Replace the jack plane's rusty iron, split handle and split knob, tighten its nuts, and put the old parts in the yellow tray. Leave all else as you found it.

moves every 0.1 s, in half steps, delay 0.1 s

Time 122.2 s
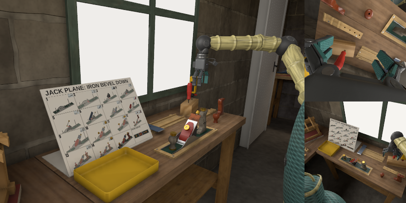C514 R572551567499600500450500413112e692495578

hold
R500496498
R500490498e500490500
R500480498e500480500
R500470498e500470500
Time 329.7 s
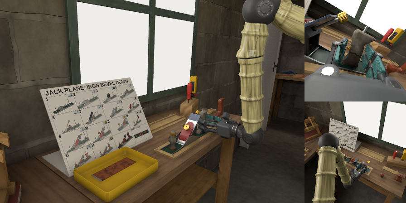C514 R567586505431504572570483569051e593465451

R498500502
hold
R500498498500500500474
hold
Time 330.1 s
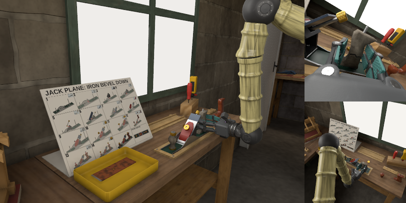C514 R566586505431504572570483569051e593465452

hold
hold
hold
hold
R500488500
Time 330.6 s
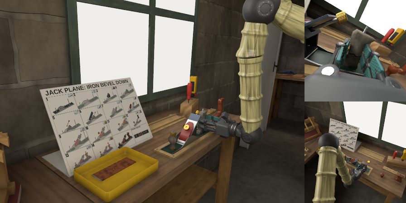C514 R567586505430504572570483569039e593465452

R500474500
R500448500e520446496
R498428500500500500500e532426497
R498418502e539414489
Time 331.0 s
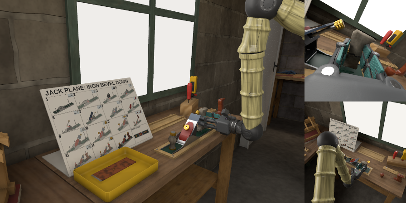C514 R566578505431505572570483569038e598454451

R498416502e543416485
R498422502e543422487
R498430502e539434489
R498444502
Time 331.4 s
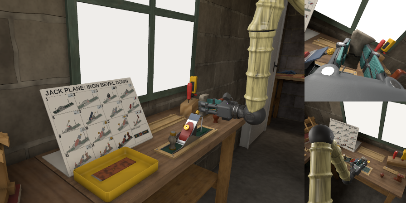C514 R566563505430505572570483569038e605441449

R498456502
R498460498498500504500
R496462494496500506500
R495468488491500509500
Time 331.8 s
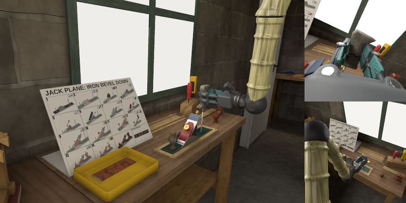C514 R566552505430505572570485569038e613429446

R488476479487502513500e525474512
R469482459479502514500e531470518
R450488442467504513500e536464523
R434500423451506510500
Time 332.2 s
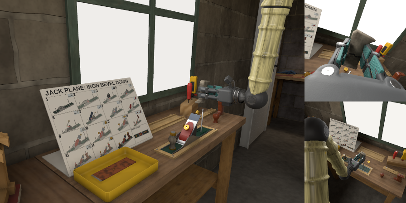C514 R561547499431508572572501569038e619423450

R423512408441506505500
R417522403438510501500e530480549
R415528405436512497500e518494554
R415534405438514495500e502510546
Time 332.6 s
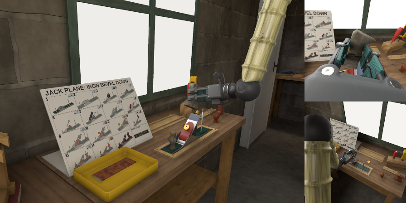C514 R545550479436536568577531556037e624419458

R415536403440518493500e487524541
R415538403441522489500e475538538
R415540405441524487500e465550539
R417544407443526488500e455568541
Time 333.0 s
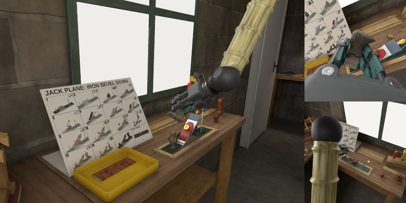C514 R527558458449567554586544526037e619427465

R419546407445528486500e447584542
R419548407447530482500e441602540
R419550407448532478500e435618531
R421552408448536474500e430632517
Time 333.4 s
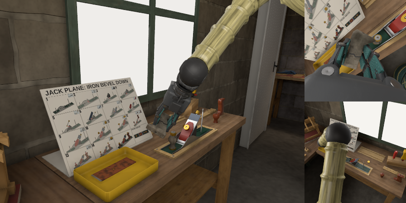C514 R511566440466588535592538493038e610441471

R427552412450536472500e432638501
R440550425458532471500e443632488
R455542440466528473500
R473530460475520480500
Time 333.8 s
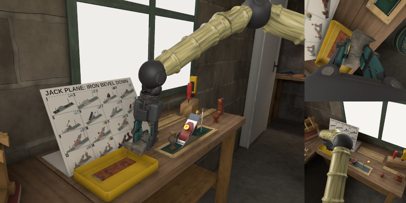C514 R496577421493599507591510460038e596469471

R488520475483512487500
R495512486489506491500
R497510492490502493500
R498506496494500496500
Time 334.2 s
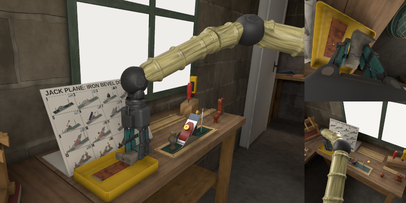C514 R491581415505600493586492450038e591483468

R500504498
hold
hold
R498508502
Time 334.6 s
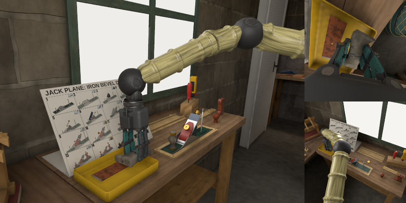C514 R491582414507599490586489451038e590485467

R496522504
R496540504
R496550502
R500544500500498500500
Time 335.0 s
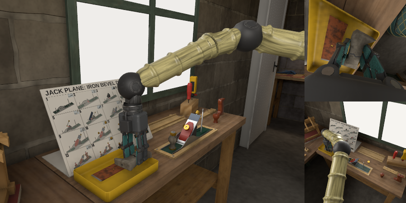C514 R490587415507599490586489451038e590488466

R500528500
R500516500e498516502
R502514500
hold
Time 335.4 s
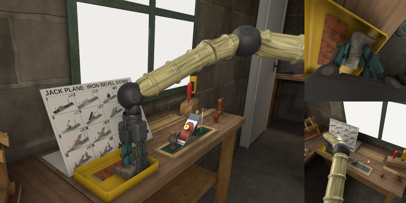C514 R490594415506599490587490451038e589492466

hold
hold
R502506500
R502502500502500496510
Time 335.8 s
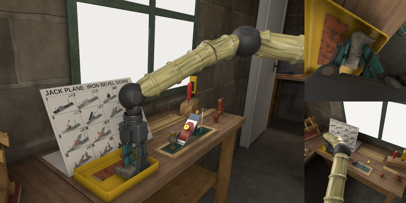C514 R490594415505599490587491451037e589492467

R502500500
hold
hold
hold
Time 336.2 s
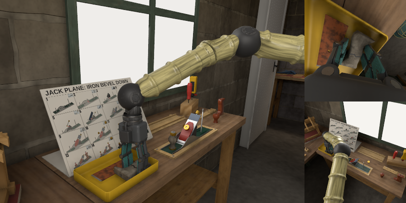C514 R490594415506599491587490451048e589492466

hold
R500488500
R500474500
R500456500
R500450500
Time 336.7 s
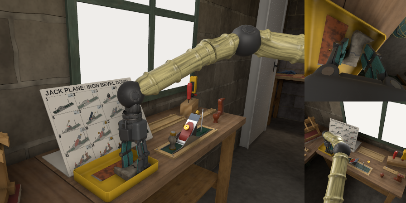C514 R490591415506599491587490451048e589491466

R500454502
R501466508
R510466527e512478529
R522460548e522466550
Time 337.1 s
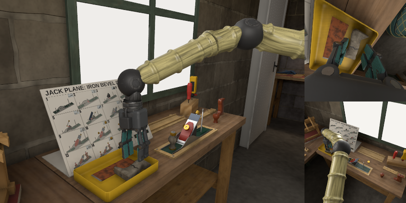C514 R490582416506599491587490451048e590485467

R540456573502500500500e536452573
R557456589
R566460599502502500500
R570466602e565448597
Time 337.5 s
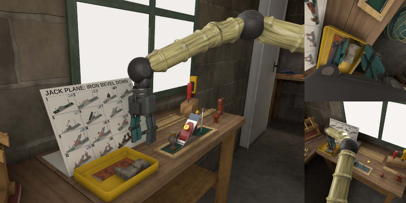C514 R500572433506600492587491451048e601471487

R572472604502502500500e569458598
R574474604e573462592
R576476604502502500500e576464586
R576478604e578472584
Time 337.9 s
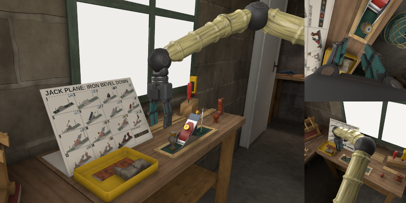C514 R515566456504600493586493450048e617462508

R576480602502504498500e580476580
R576482604e582482577
R576484604502502498500e587486573
R578486604502504498500e591492571
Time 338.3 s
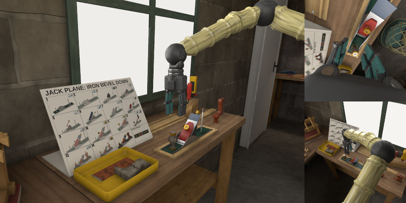C514 R532562478504600494585494448048e635458525

R580486603e593494567
R578486602502502500500e595498566
R578488602502504500500e597504562
R578490604e598512558
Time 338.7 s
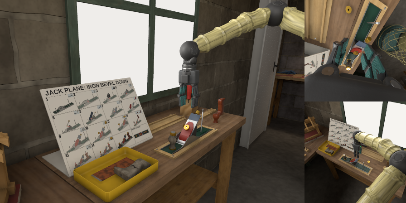C514 R548559501502600495584495446048e656458540

R578492604502504498500e598518554
R578492602504504498500e600520550
R578492602504504500500e601528548
R580494603e603536544
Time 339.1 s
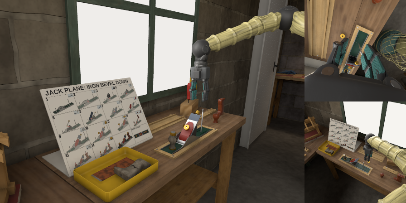C514 R563558521502600496582496443048e673461549

R580496605502504498500e601542540
R580498605502504498500e600550536
R578500602504504500500e600558532
R580502603504504500500e598568528
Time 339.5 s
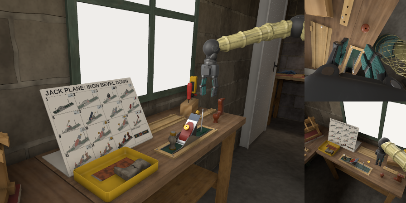C514 R582557546501600497581497441048e702475560

R580504603504504498500e592584525
R578508602504506498500e585598521
R573516596
R564520583502504498500
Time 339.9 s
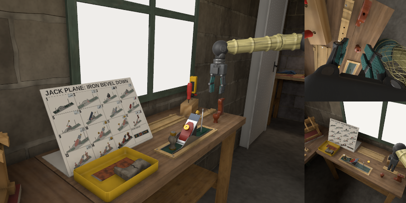C514 R597558566500600498579499439048e717490565

R549522562504504498500
R533520541504504498500
R519516520
R508510505504502498500
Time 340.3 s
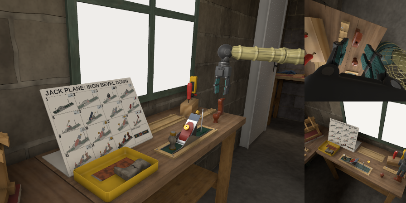C514 R608564582500600498577499436048e728511565

R503502492
hold
hold
hold
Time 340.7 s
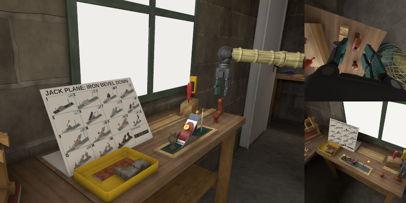C514 R609565583500600500577500436048e728512565

R499496490500500500500
hold
R498504494500502500492
R498516496500504500500
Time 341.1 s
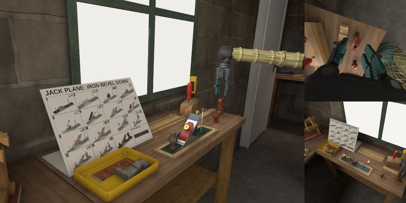C514 R609564582500600500577500436048e728511565

R498532496500506500500
R500546498500506500500
R500550500
R500550502
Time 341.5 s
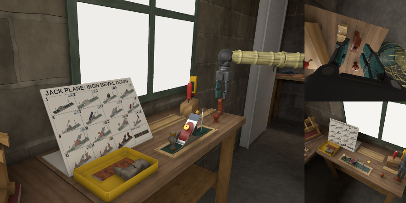C514 R609572581500600500574500433040e728512565

R500542502
R500528500
R502516500
R502508502
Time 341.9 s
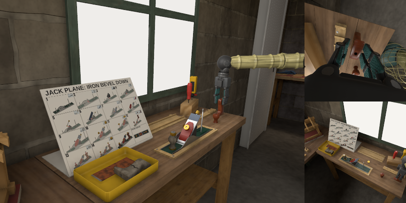C514 R609579581500600500574500433040e728511565

hold
hold
hold
hold
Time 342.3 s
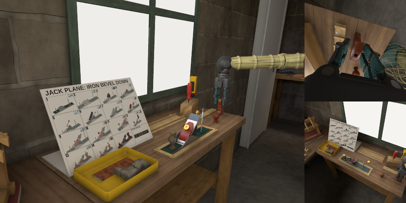C514 R609579581500600500574500433040e728512565

R502502498500500500474
hold
hold
hold
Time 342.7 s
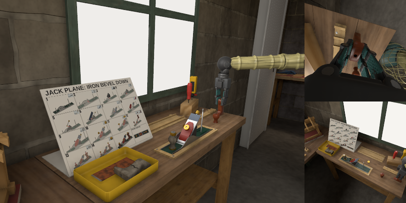C514 R609580581500600500574500433023e728512565

hold
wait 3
R498500496
hold
R500500496
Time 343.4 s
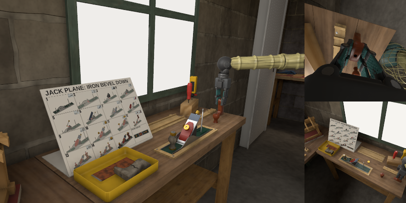C514 R609580581500600500574500433023e728512565

hold
hold
R500488496
R500474496
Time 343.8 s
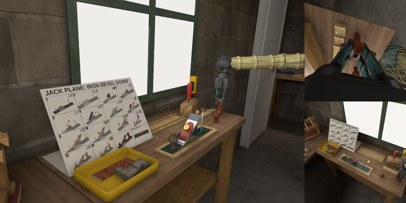C514 R609579581500600500574500433023e728512565

R500460496
R500454494
R497456490
R491462481
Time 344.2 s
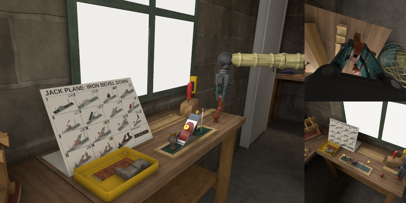C514 R609572581500600500574500433023e728513565

R481456460
R471446438e480456502
R461438413500498500500e468448501
R452440394e456436499
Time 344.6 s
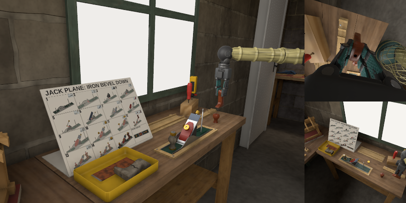C514 R605563574500600500574500433023e725505566

R443440383500498500500e448418494
R443446381500498500500
R443450381
R443452381498498502500
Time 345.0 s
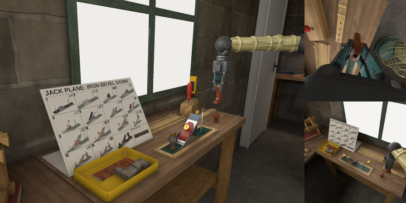C514 R595551551501600501575500434023e712485564

R443460385e441446481
R443466387498498502500e436450477
R442474391e432450473
R444480395498498502500e428448466
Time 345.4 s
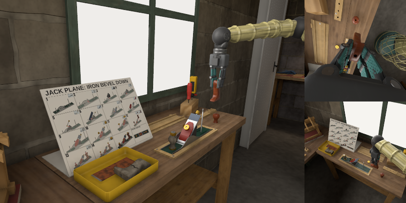C514 R583542524500600501576500435023e695467557

R451490410e433448463
R459502431e439458463
R472512454e454480476
R481512464498498500500e469492486
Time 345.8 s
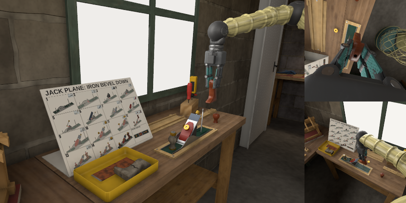C514 R572539502500600501577500436023e679454548

R488512475e481498492
R495514488
R498510498500500502500
R500504500
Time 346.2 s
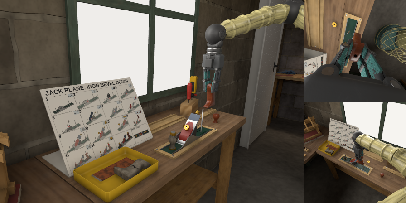C514 R569543497500600500577500437023e674453546

hold
hold
hold
hold
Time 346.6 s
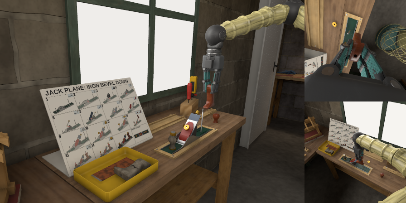C514 R569543497500600500577500437023e674453546

R500498502
hold
hold
hold
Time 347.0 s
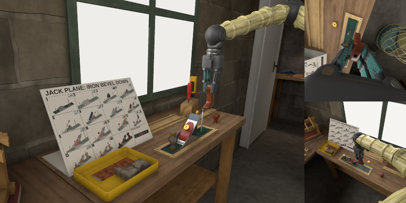C514 R569543497500600500577500437023e674454546

R495498510
R490498521
R485500533
R483502541500502502500
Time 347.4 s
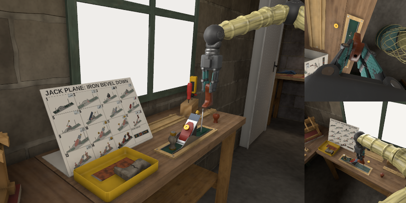C514 R567543500500600500577500437023e674454546

R487508533
R493512517
R498514506500500500500
R498514502
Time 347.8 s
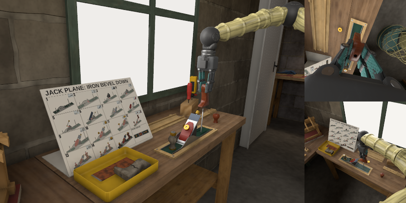C514 R565545507499600499577500436023e674456547

R500508500
hold
R500498498
hold
hold
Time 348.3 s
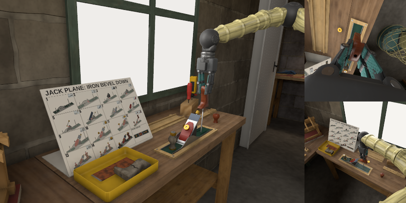C514 R565547507499600499577500436023e674456547

hold
R500500498
R500502498e500508504
R500504498
R500504498
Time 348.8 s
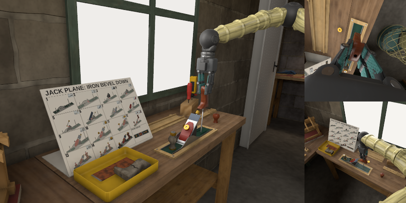C514 R564547507499600499577500436023e674457548

R500506498
R500508498
hold
hold
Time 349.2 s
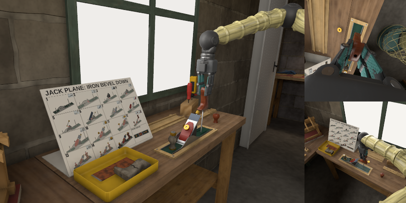C514 R564549507499600499577500436023e673458548

hold
R502510498
R500526498
R500544500
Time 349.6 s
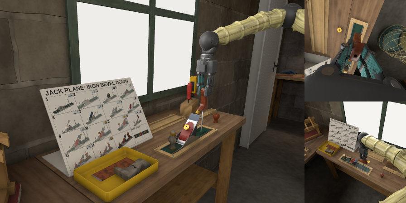C514 R565551507499600499577500436023e672458548

R500556500
R500562498e484524505
R500562498e482526505
R500564498e482522503
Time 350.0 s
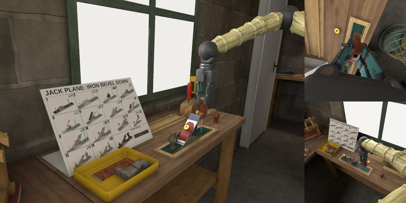C514 R564561507499600499577500436023e670461548

R500560498e482520501
R500546498
R500532500
R500518500
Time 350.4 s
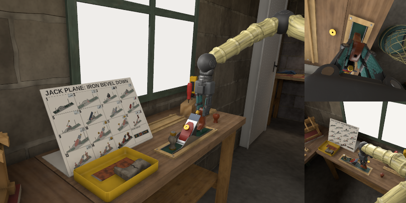C514 R564574507500600499577500436023e666466548

R500512500
hold
hold
R500504500500500500518
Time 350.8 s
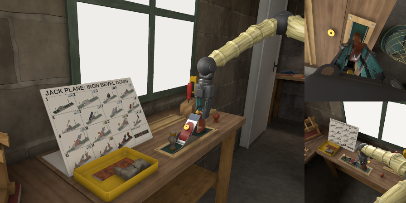C514 R564577507499600499577500436023e664466548

hold
hold
hold
hold
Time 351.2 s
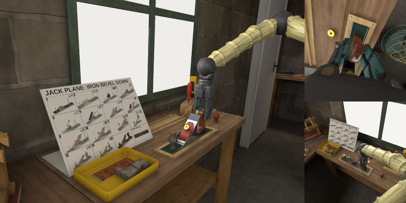C514 R564578507499600499577500436041e664467548

hold
R500498498
R500498498500500500492
R502498498
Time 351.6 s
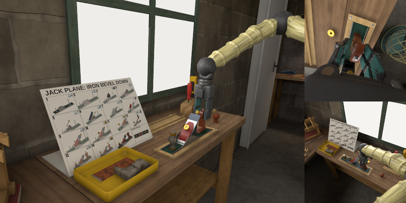C514 R564578507499600499577500436041e664466548

R502498496500500500478
hold
R500500498
hold
